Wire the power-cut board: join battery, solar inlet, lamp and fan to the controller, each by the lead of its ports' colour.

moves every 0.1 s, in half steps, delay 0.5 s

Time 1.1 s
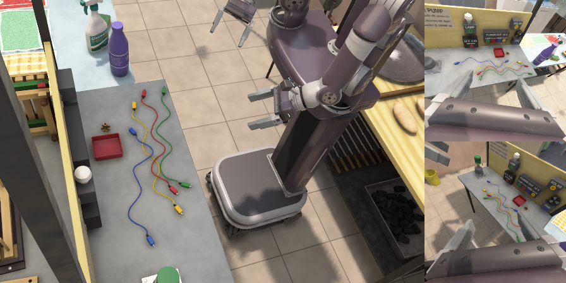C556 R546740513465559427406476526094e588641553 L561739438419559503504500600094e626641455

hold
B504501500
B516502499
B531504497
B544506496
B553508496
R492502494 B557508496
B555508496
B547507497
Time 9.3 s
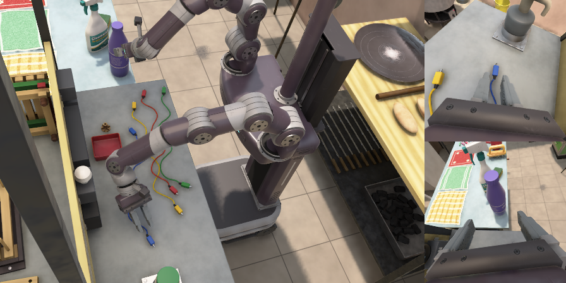C556 R463784533466571562588500548094e530696518 L493821376541571442419500442027e526743426

L513516486
L508510491
L506506496
L503502497
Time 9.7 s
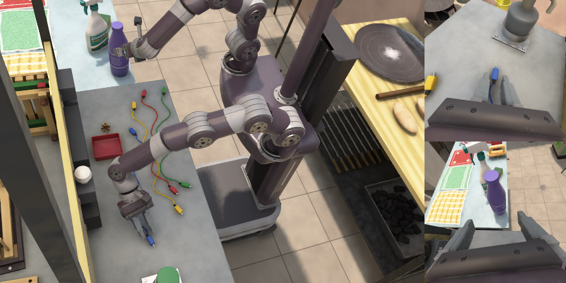C556 R463784533466571562588500548094e530696518 L495824372542571443419500441027e526745423

hold
hold
hold
hold
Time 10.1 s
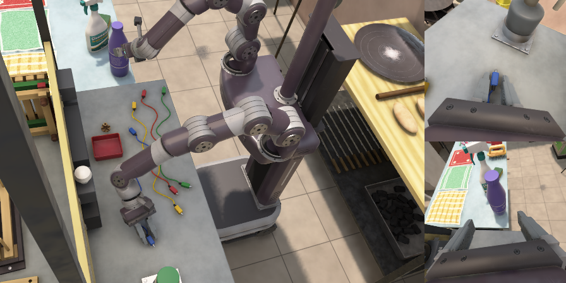C556 R463784533466571562588500548094e530696518 L497829369542571443419500441027e526747421

hold
L504496502
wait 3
L502502501
L502504501
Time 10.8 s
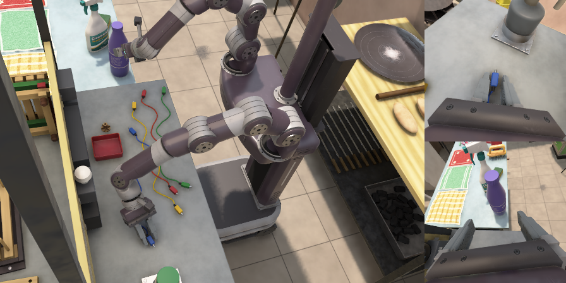C556 R463784533466571562588500548094e530696518 L498829369542571443419500441027e526747421

L502504501
hold
hold
L502502501
L502500501500500500473
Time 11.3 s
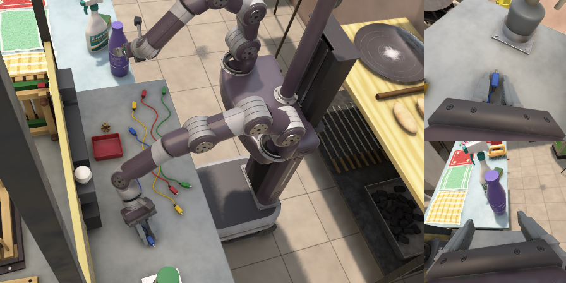C556 R463784533466571562588500548094e530696518 L498829369542570443419500441027e527747421

hold
hold
hold
hold
hold
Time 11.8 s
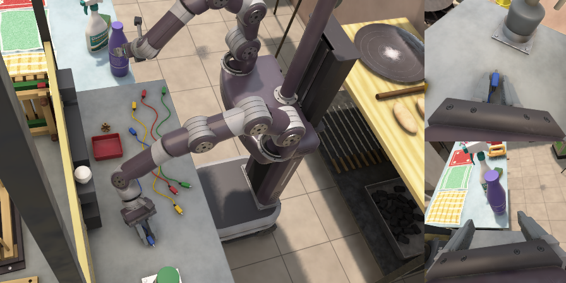C556 R463784533466571562588500548094e530696518 L498829369542570443419500441027e526748421

L504490502
L502480505500502500500
L491462516500510500500
L482448531501522498500
L468442554499536497500
L455446574499548497500
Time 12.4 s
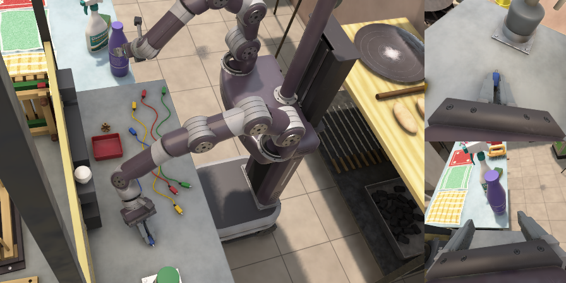C556 R463784533466571562588500548094e530696518 L498829369542570442419500441013e526748421

L450454585501556498500
L449464589501558498500
L449472589503558499500
L449480589503558499500
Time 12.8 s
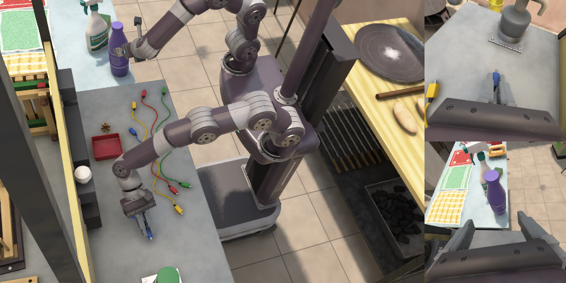C556 R463784533466571562588500548094e530696518 L495820373535570438413501451013e528740424

L450484590503558499500
L449488593503558499500
L449492593504558500500
L447494593504560500500
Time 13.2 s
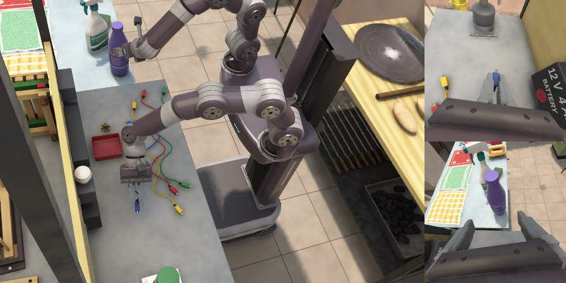C556 R463784533466571562588500548094e530696518 L483811392508569428400502491013e532729438

L445494592504560502500
L442494593504560502500
L441496592502560501500
L439496591503560503500
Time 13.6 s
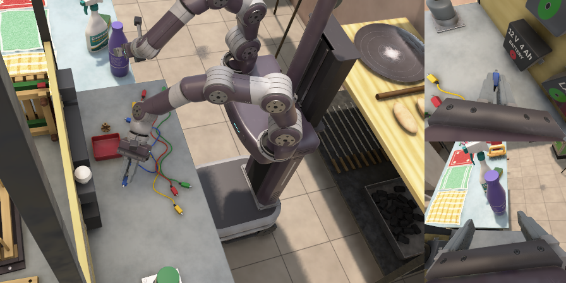C556 R463784533466571562588500548094e530696518 L473808410481570431405503530013e537722447

L438496582502556505500
L444494569502548505500
L460494546503534503500
L478496521501518503500
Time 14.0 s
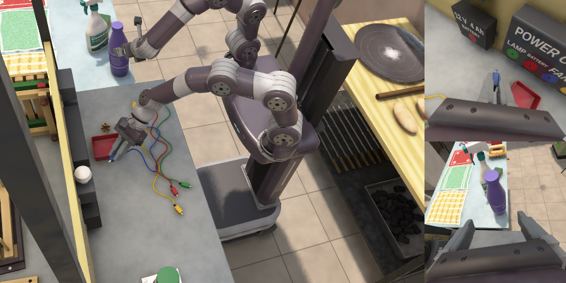C556 R463784533466571562588500548094e530696518 L461807430454572448427503568013e540720453

L491498505501508503500
hold
hold
hold
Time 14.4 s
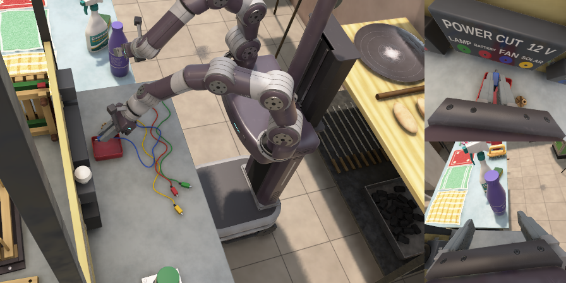C556 R463784533466571562588500548094e530696518 L448807448436571471460501591013e538722455

hold
hold
hold
L501498498
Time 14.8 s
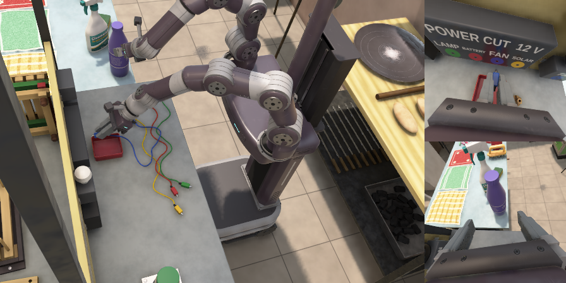C556 R463784533466571562588500548094e530696518 L445807451433570477468500595013e538722455

hold
L503498499
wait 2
L495496496
L487496494
L485498494
L485496494
L485496494
